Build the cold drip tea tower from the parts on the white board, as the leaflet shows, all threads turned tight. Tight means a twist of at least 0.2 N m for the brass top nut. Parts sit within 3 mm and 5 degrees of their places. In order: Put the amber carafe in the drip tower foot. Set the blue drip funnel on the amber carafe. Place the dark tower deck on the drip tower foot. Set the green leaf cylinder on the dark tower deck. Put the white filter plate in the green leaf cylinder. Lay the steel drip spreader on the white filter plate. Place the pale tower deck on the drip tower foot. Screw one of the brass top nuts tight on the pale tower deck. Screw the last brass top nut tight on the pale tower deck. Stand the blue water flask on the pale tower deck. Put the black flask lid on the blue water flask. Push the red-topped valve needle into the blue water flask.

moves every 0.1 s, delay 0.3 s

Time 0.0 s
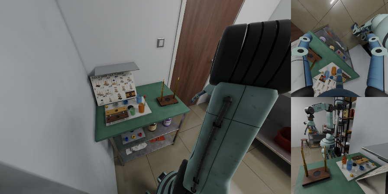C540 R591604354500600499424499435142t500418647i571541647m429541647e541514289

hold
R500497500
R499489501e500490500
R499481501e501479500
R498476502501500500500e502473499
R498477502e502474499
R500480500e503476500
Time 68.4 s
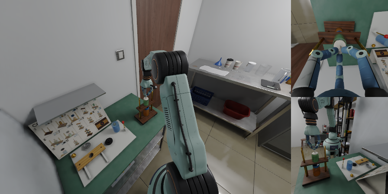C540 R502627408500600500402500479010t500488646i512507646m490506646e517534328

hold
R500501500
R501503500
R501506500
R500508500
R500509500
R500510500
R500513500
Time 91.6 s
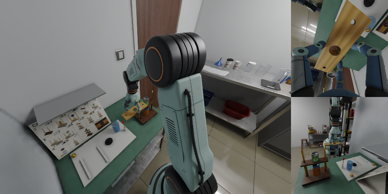C540 R483625371499600500432500573070t500452647i534521646m466521646e514519303

R542484528
R542491529
R538499527
R529505520
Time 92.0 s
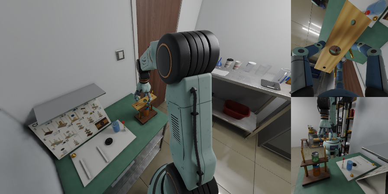C540 R501615383499600500433500574070t500452647i534521646m466521646e520519306

R517508511
R507508504
R502505502
R501502501
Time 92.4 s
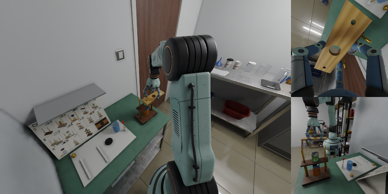C540 R514616392499600499433500574070t500452647i534521646m466521646e523522312

hold
R500500500
hold
hold
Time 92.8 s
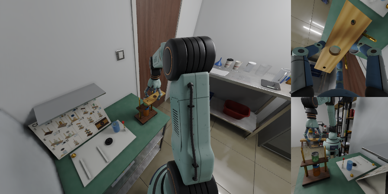C540 R515618392500600500433500574070t500452647i534521646m466521646e524522313

hold
R493501507
R486502516
R479503524
R475503527
R475503528500500501500
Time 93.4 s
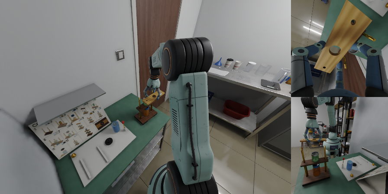C540 R512618396500600500433500574070t500452647i534521646m466521646e522524316

R478504525
R485505518
R491505510
R496503504
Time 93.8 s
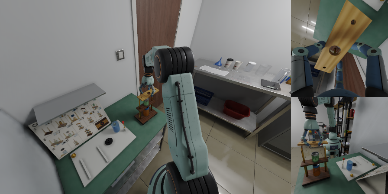C540 R502620408499600499433500574070t500452647i534521646m466521646e518533326

R498502501
R499502501
R500503500
R500504500
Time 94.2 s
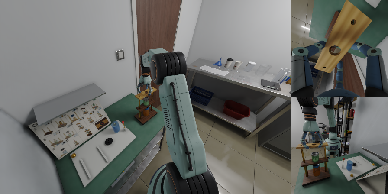C540 R499621410499600500433500574070t500452647i534521646m466521646e517535329

R500505500
R500505500
R500504500
hold
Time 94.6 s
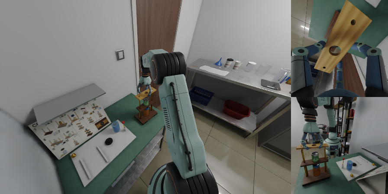C540 R499623411499600500433500574070t500452647i534521646m466521646e516536329

hold
hold
R500504500
R500508500
R500508500
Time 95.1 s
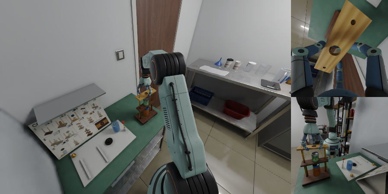C540 R499624411499600500433500574070t500452647i534521646m466521646e517536330

R500507500
R500506500
R500505500
hold
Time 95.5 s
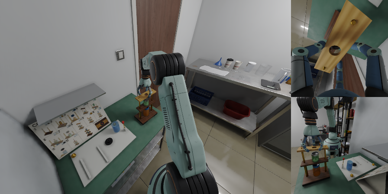C540 R499627411499600500433500574070t500452647i534521646m466521646e516537330

hold
R498503501
R497502502i500492499m503491498
R499502503
R502502503
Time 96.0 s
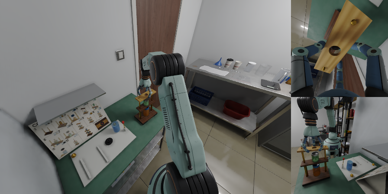C540 R499627411499600500433500574070t500452646i534521646m466521646e516537331

R503502501
R504502499
R502502500
R498502500
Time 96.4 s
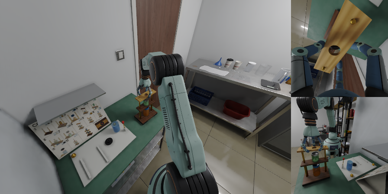C540 R499627412499600499433500574070t500451646i535520646m467520645e516537331

R497502498
R497502496500500500500
R499502496
R500502496
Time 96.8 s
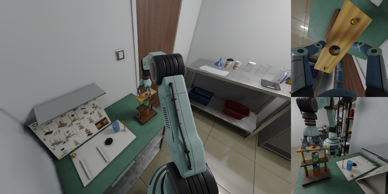C540 R499628411499600500433500574070t500451646i535520646m466520645e516537331

R499502497
R498503498
R500503500
R503503503
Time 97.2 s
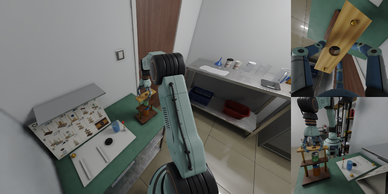C540 R499628410499600500433500574070t500452646i534521645m465521645e516536330

R503503502
Ri492495499m507494499
R500503500
R498503499
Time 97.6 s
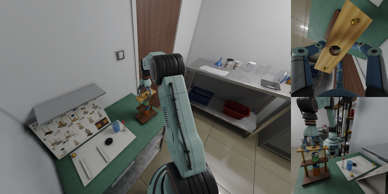C540 R500628411499600500433500574070t500452646i535521646m467521645e517537331

hold
Ri497493499m504492499
hold
hold
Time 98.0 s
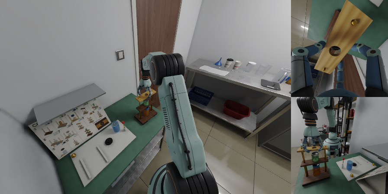C540 R499628411499600500433500574067t500452646i531521646m469521645e516537331

Rt500506500i499496500m502496500
Rt500501500i499500500m501500500
Rt500498500i502501500m498501500
Rt500496500i504502500m496502500
Rt500491500i514506500m487506500
Rt500492500i513505501m487505501
Rt500498500
Rt500503500i504501500m496500500
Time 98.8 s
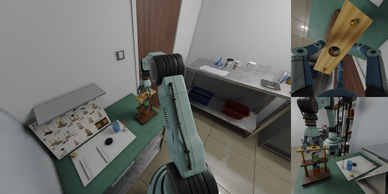C540 R499628411499600499433500574074t500448647i534523646m466523646e516537331

R500497500t500504500i502500500
R500491500
R500489500m499500500
hold
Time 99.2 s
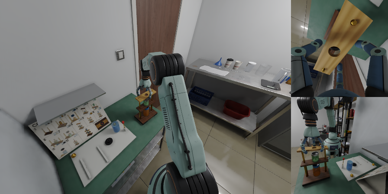C540 R499628411499600500433500574091t500445647i545527646m455527646e516537331

hold
hold
R497490497t500512500i490494500m511494500
R491481493
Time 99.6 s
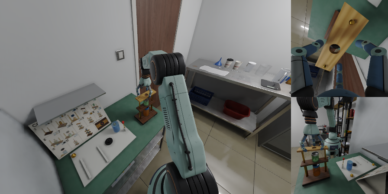C540 R499625411499600500433500574091t500446647i546527646m454527646e516536330

R479481484t500512500i490494500m510494500
R467488475t500512500i490494500m510494500
R459494469t500512500i490494500m510494500
R456499467t500511500i490494500m510494500
